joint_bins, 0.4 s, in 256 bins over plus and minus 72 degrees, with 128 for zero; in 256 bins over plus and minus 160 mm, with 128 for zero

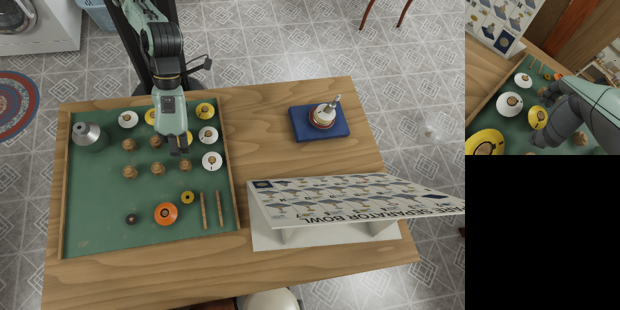R joints -20 -7 118 -17 -79 27, 504 113 43, -1 0 -100, 99 -14 -1, 67, tips 19 13 149, 31 99 150, 8 99 150, -13 48 80. Torso joints 737. Base. Camera 821 173 707, -34 11 -94, 15 99 6

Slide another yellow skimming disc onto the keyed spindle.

128 127 126 128 131 129 147 128 129 128 128 127 128 128 127 128 128 128 128 128 128 128 128
